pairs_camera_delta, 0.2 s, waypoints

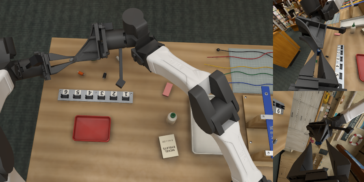R -171 -95 807, -99 12 -2, 4 18 -98, 46. L -187 -93 802, 86 -25 45, 18 97 18, 10. Camera 889, 1 -37 -93

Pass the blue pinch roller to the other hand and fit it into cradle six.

R: position x=+0 y=+0 z=+0 | L: position x=+0 y=+1 z=+1 rotation rx=-0.2 ry=+0.0 rz=+0.1 grip=-10
